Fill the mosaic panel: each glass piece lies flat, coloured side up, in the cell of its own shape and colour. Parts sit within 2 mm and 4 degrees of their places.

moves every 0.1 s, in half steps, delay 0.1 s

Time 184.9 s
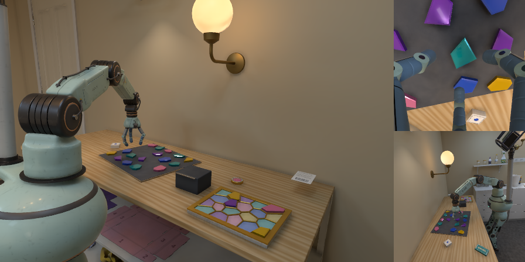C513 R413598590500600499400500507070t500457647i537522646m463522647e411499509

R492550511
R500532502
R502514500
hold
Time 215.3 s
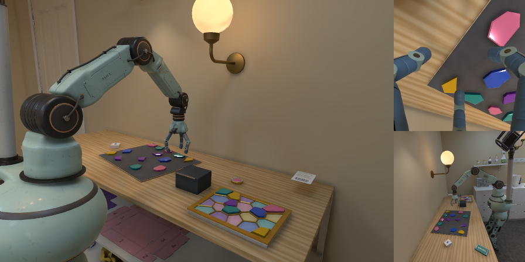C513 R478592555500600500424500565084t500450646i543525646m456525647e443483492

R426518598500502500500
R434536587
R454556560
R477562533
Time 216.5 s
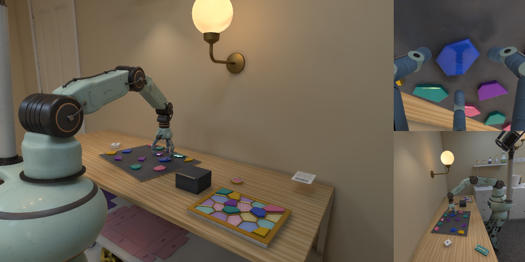C513 R461609577499600500425500566083t500451646i543525646m457525647e436504505

R500524500500498498500t500505500i496498500m504498500
R500522500t500505500i496497500m505498500
R500518500i496497500
R500510500t500504500i496497500m504498500
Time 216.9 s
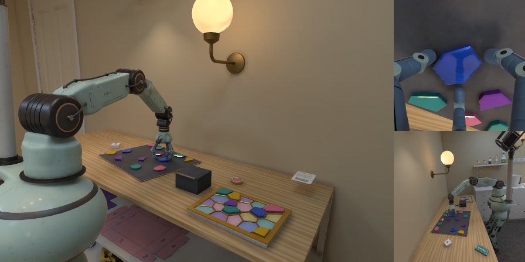C513 R461614577500600500424500565071t500457646i538522646m462522647e436507506

Rt500504500i496498500m504497500
R500500500t500504500i496498500m504497500
Rt500504500i496498500m504497500
Rt500500501i499500500m501500500
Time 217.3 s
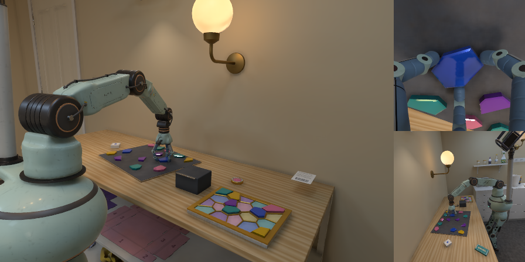C513 R461615577500600500424500565061t500462646i534519647m466519647e436508506

Rt500503500i495497499m505497499
Rt500507498i491495497m510495497
Rt500509497i488493496m512493496
Ri489494497
hold
R500496500m511494497
R500480500
R500456500500502500500
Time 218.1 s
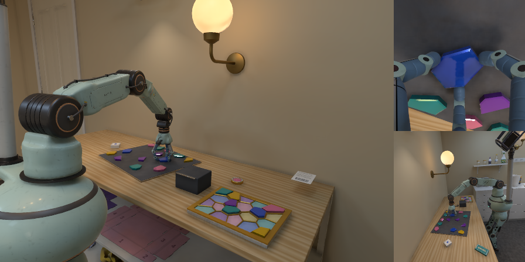C513 R461615577500600500424500565059t500463646i533518646m467519646e436508506

R503426494500504500500
R508406485500508500500
R527416456502518498500
R548440425502526498500
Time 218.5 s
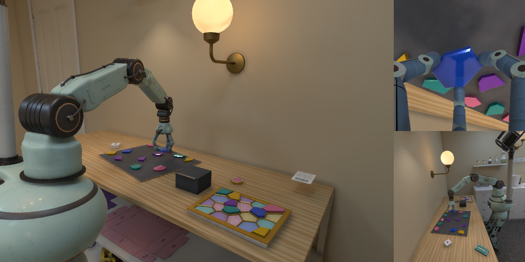C513 R463596572501600501430500571059t500463646i533518646m467519646e436491500

R562470405500532498500
R565492397500534498500
R565500395500532498500
R568500393500532498500
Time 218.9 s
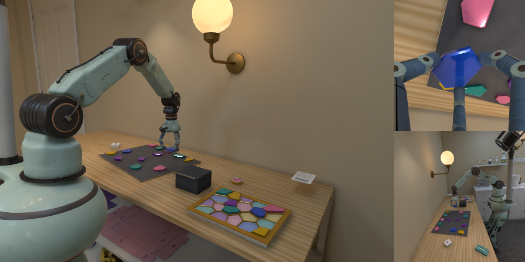C513 R476593553503600502447500585059t500463646i533518646m467519646e441479491

R567500395500534498500
R567500395502534498500
R568500393502534498500
R565500395500532498500
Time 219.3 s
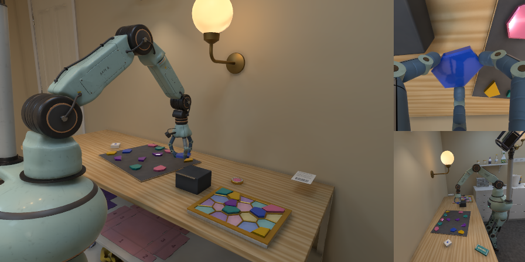C513 R491593530504600503470498595059t500463646i533518646m467519646e449470479

R567500395500532498500
R565500397502534498500
R567498395503534496500
R567498395503532496500
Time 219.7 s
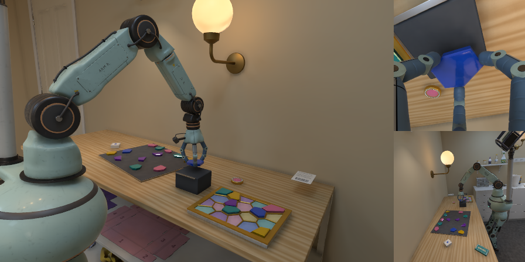C513 R507593504507600504498496600059t500463646i533518646m467519646e458465465

R568500393502534498500
R565504395502532498500
R562514401502526498500m510493497
R557528410502520498500
